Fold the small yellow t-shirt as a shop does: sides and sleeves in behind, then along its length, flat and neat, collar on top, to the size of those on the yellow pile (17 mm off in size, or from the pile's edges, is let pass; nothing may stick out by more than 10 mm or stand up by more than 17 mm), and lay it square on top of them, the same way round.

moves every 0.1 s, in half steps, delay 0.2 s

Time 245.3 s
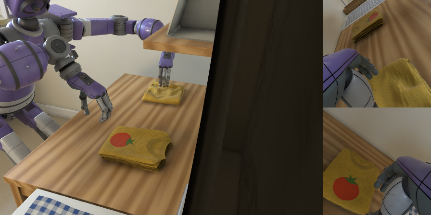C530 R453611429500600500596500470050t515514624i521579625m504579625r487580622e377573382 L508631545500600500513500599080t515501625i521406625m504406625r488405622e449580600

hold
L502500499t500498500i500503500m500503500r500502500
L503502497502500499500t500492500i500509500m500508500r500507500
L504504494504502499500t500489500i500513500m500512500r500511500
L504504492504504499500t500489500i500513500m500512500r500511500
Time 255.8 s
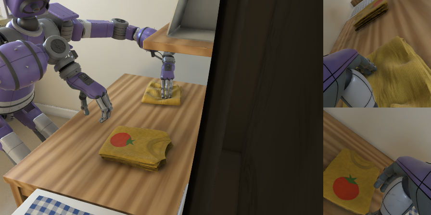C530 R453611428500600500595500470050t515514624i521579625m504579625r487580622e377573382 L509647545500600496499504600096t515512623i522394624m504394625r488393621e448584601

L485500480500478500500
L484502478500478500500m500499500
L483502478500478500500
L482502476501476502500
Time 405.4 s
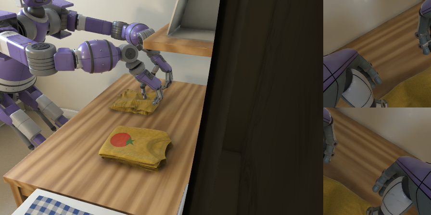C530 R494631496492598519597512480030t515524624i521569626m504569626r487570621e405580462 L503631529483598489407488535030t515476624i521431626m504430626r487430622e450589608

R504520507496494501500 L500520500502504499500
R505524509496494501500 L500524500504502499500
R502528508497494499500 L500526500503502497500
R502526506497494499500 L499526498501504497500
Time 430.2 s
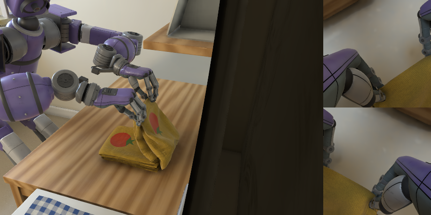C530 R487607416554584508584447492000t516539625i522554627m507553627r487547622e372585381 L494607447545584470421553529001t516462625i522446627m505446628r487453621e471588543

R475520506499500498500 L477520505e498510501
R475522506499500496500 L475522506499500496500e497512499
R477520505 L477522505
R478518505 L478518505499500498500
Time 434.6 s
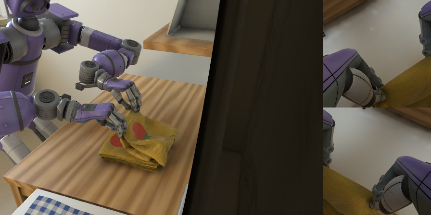C530 R473620419562578507578438492000t516539625i522554627m507553627r487547622e358592380 L480620450553578467426561528001t516462625i522446627m505446628r487453621e468598542

R482522504500500494500 L481524506498500494500
R482524504500500494500 L482522504498500494500
R482520504500500494500 L484522503498500494500
R483520505499500496500 L484520503498500494500
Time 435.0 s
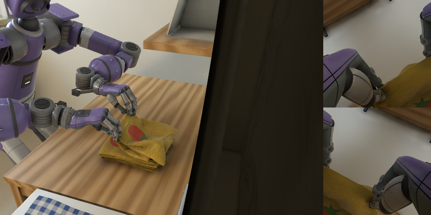C530 R469624420565575507576435493000t516539625i522554627m507553627r487547622e354596381 L476624452556575465429565526001t516462625i522446627m505446628r487453621e467601542

R487518504499500496500 L485518505
R486520502499500496500 L485520505499500496500
R484520503501500496500 L484520503499500496500
R484520503501500496500 L484520503499500496500
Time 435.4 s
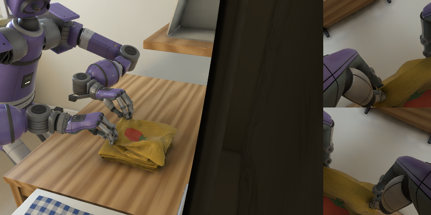C530 R466629421568573506574433493000t516539625i522554627m507554627r487547622e350598382 L473629452558573464431568526001t516462625i522446627m505446628r487453621e466605541

R486520502499500496500 L486520502499500496500e494510494
R486520502499500496500 L487520504499500496500e494508494
R487520504501500496500 L487518504
R487518504 L487520504499500498500
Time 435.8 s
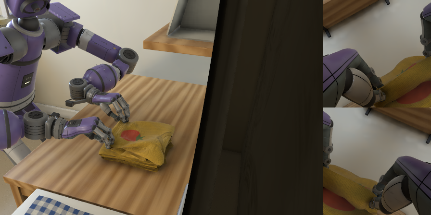C530 R462633421570571506571430494000t516539625i522554627m507554627r487547622e347601383 L470633453560571464433570525001t516462625i522446627m505446628r487453621e464607540

R489514504499500498500 L488516502499500496500
R490514501499500498500 L490514501
R494510500499500498500 L494512502
R496508501 L496510501r501501500
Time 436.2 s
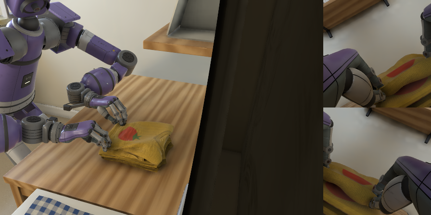C530 R460636422572569506570429494000t516539625i522554627m507554627r487547622e345602384 L467636453562569463435572524001t516462625i522446627m505445628r487452622e463610539

R498506501
hold
hold
R500502500 L498502501
R498498501 L498500501
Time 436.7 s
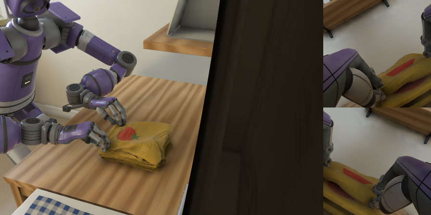C530 R459636422572569506569428494000t516539625i522554627m507554627r487547622e345603385 L467636454562569463435572524002t516462625i522445627m505445628r487451622e463611539

R498496501 L500498500
R498496501 L498496501
R496496501 L496498501
R496498501 L496500501
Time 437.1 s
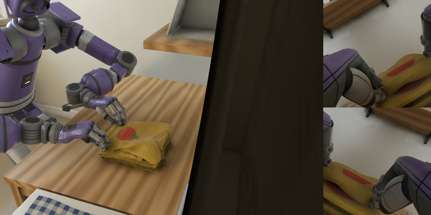C530 R459636422572569506570428494000t516539625i522554627m507554627r487547622e344602384 L467636454562569463435572525002t516462625i522445627m505445628r487452622e463610539

R494500500 L494500502
R492500501 L490500503
R490500503 L490502503
R490500503e497490497 L492502502
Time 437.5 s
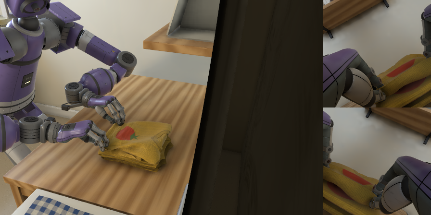C530 R458635423572569506570428494000t516539625i522554627m507554627r487547622e343601384 L465635454562569463435572525001t516462625i522445627m505445628r487452622e463611539

L492500502
R496500501
hold
hold
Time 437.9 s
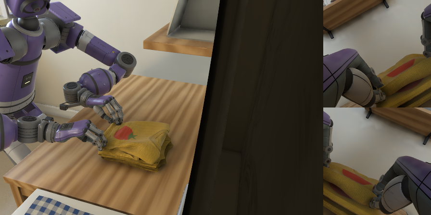C530 R456635423572569506570428494000t516539625i522554627m507554627r487547622e343600384 L464635455562569463435571525001t516462625i522445627m505445628r487452622e462611539

hold
Rt504537480i497475488 Lt504463481i497525488m500517491
Rt502525489i498484493m498493495r500505500 L498500501t502475489i498514494m499509494r500496500
R500498500t500504497i499500498m497503498r500514501 Lt500495497i499500498m500497498r500489500
Rt500492500i499511500m498509499r500516500 Lt499507500i499492499m502490499r500486500
Rt500489500i500512500m499509499 Lt499510500i500492499m502492498r500489500
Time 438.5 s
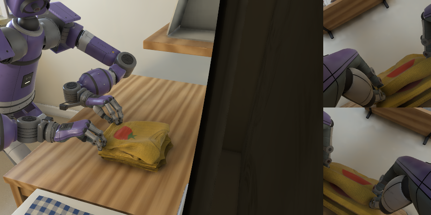C530 R456635423572569506570428494000t515540625i522555627m506554626r487549622e343600384 L464635455562569463435572525002t516461624i521444627m502445628r488450622e462611539

Rt500488501i500508499m499508500 Lt499510501i500493499m501494498r500493500
Rt500494500i500502499m500503500 Li500497499m500498498
Ri500498499 Li500500499m499500500
Rm500499500 Lt500501500i500501500e496508501
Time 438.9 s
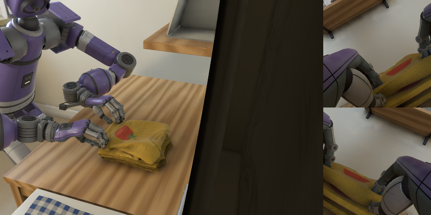C530 R456635423572569506570428494019t515531624i521566626m504564625r487563622e343600384 L463635455562569463435571525018t515469624i521436625m505436625r487437622e462611539

R498500501i500499500 L499498498t500499500i500499501m500499501
R498498501t500503500i500498500r500495500 L498496501t500493499i500501500m501500500r500504500e491514505
R497496499t500508499i500496499m500498500 L498496501t501489498i500503499m501501499e490516507
R496496501t501511497i500495498m500498499r500496500 L498498501t501492498r500504500e490516507
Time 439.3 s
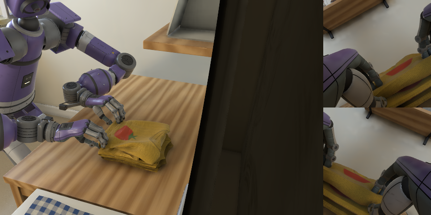C530 R456635423572569506570428494020t515529624i521564625m504564625r487564622e343600384 L463635454562569463435571525020t515471625i521436626m504436625r487436622e461613540

R494498502t501508498m500498499r500498500 L494498502t500497499e491516505
R492500501t500502500i500499500 L490500503t500501500i500499500e489516504
R488500502t500498501r500499500 L488500502t500502501e488518502
R485498505t499496501i500501501m500500501 L484498503t500502501e486520502
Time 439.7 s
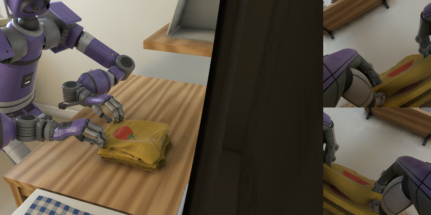C530 R455635423572569506570428494007t516539622i521560624m504561624r487559622e342599383 L463635455562569463434571525010t516463623i521438624m505437625r487440622e459617541

R483498505501500502500r500499500 L482498504m499500501e487520500
R480498504t500498501r500499500 L480498504501500502500t500501500r500501500e485518500
R482500504501500502500t500498501 L482500504t500501500e485518500
R484500503r500499500 L484500503t500504501i500500501r500496500e485518500
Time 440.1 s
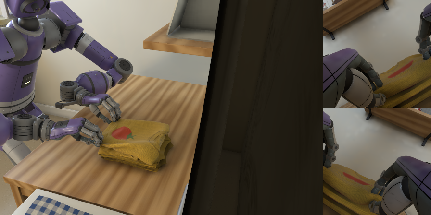C530 R452634424571570506570429494012t515535623i521561625m504562625r487558622e339596383 L459634455562570463434571525013t515465624i521437625m504437625r487440622e456621541

R488500502t500496500i500502500m500502500r500507500 L490500503e486518502
R494500502r500507500 L494500502e490514503
Rt500497500 L496502501501500502500t500502500e494508502
hold
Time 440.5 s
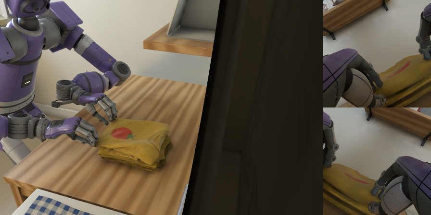C530 R449634425571570506570429493015t515532624i521562625m504562625r487560622e338595383 L456634456561570464434571525017t515469625i521437626m504437625r487437622e454625542

hold
hold
hold
Le510486493
Le520472485
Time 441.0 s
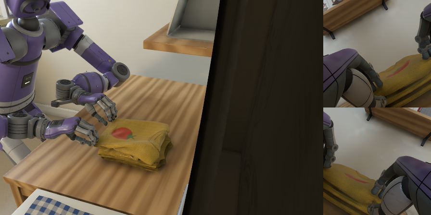C530 R449634425571570506570429493019t515530624i521563625m504563625r487564622e338595383 L456634456561571464433570525018t515470625i521437626m504437625r487437622e453625542

Le520472483
R500496500501500502500 L500496500
R500492500499500504500 L500490500501500502500e498502501
R499486498500500506500 L500486500502500506500e493508504
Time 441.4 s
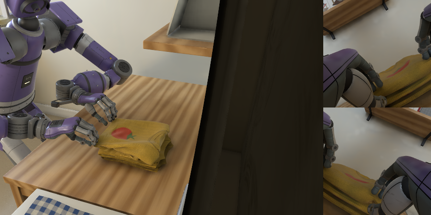C530 R449634425571571506571430493019t515530624i521563625m504563625r487564622e338594383 L456634456561571464433570525018t515470625i521437626m504437625r487437622e457620539

R499480498501500508500 L501482502502500508500e495506504
R499476498501500508500 L503476501503500510500
R500476500501500510500 L503476501503500510500
R500474500502500512500 L500476500503500510500
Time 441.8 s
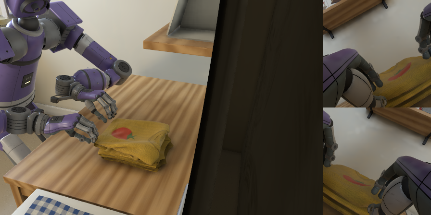C530 R448630424567574506575434493019t515530624i521563625m504563625r487564622e338591382 L456630456557575465429566526018t515470625i521437626m504437625r487437622e456621540

R499476498502500512500 L503476501506500511500
R501478497502500512500 L503476501506500511500
R503478497502500512500 L504478501506500511500
R505476496500502515500 L505478503507498515500
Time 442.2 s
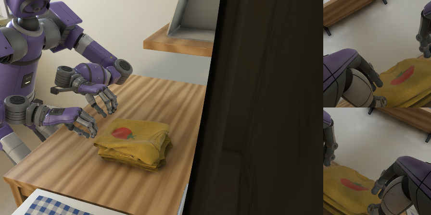C530 R448625424559580507580441492019t515530624i521563625m504563625r487564622e338587381 L456625457551580467425559528018t515470625i521437626m504437625r487436622e457619538

R505478496499502517500 L508476504507500517500
R508476498500500519500 L508474504507502517500e510482493
R510474497500500521500 L509474503508500518500e516472491
R509474495501502523500 L511474503511500520500e533440492
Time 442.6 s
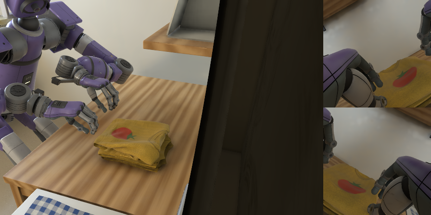C530 R449620423549587507587451492019t515530624i521563625m504563625r487564622e341585380 L457620458541587472418548531018t515470625i521437626m504437625r487436622e459617537

R511476494501502523500 L514476504511500520500e541422497
R511476494501502523500 L514476506511500520500e532432500
R511476496500502525500 L512474505513502521500e523442501
R511476494500502525500 L512474505513502521500e518450503
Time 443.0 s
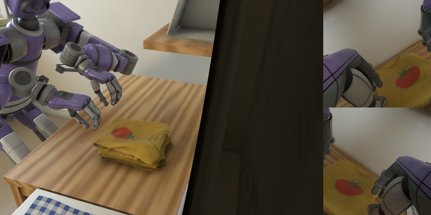C530 R451615422534594506594467491019t515530624i521563625m504563625r487564622e348585379 L459615459527594479412533534018t515470625i521437626m504437625r487436622e466604536

R511476494499500523500 L514476506511500520500e514454506
R511478494500500521500 L514480504511502520500e513452508
R511482496500502519500 L511480503510502518500e513454508
R511484494499502517500 L510482505509502516500e509460508
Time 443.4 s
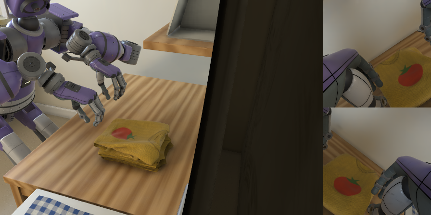C530 R452610421517598506598484491019t515530624i521563625m504563625r487564622e359584379 L461610460512598487409516538018t515470625i521437626m504437625r487436622e469593537

R509484495499500517500 L509486503509502514500e506470506
R508486498499500515500 L509488503507500510500e506472506
R506490498499500511500 L507490502505500509500e504476505
R504494499500500506500 L504492501504502507500e504480507
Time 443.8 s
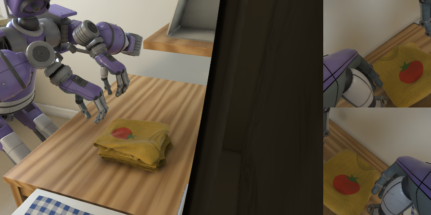C530 R454607420504600505599496490019t515530624i521563625m504563625r487564622e368583380 L463607461502600493408504539018t515470625i521437626m504437625r487436622e471585538

R502496499499500504500 L504494501e501482504
R500498500 L503498501501500502500e501490504
hold
hold
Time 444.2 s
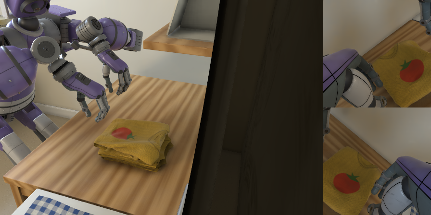C530 R454606420500600505600500490019t515530624i521563625m504563625r487564622e371582380 L464606461498600495408500540018t515470625i521437626m504437625r487436622e471581539

hold
R503500497499498498500 L503500501499502498500
R504502494499496496500 L505502503501504496500e502488512
R505504490498494494500 L510504505500508494500e503482522
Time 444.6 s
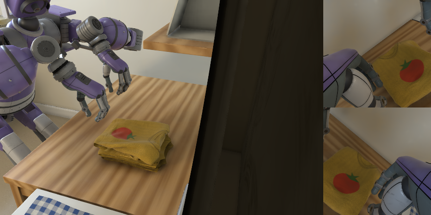C530 R455606420501600505600500491019t515530624i521563625m504563625r487564622e370583380 L464606461498600495408500540018t515470625i521437626m504437625r487436622e471581540

R506504487498490494500 L515502508498512492500e502486531
R509506482499486492500 L522504510496514493500e500498538
R512506479498482488500 L526506510495516491500e499504542
R514508477498480486500 L526508510496518489500
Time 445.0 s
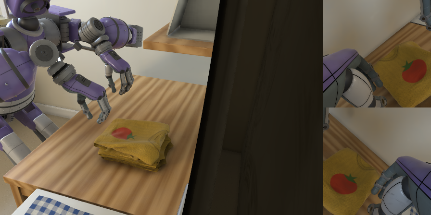C530 R456606417506600504600495498019t515530624i521563625m504563625r487564622e367583379 L468606463503600494412506547018t515470625i521437626m504437625r487436622e472579546

R515506474498480486500 L527508512496522487500
R515508474500478485500 L530508514493522485500e492526555
R517510474500478485500 L532508515491522486500
R517510474501480485500 L531510513492522488500
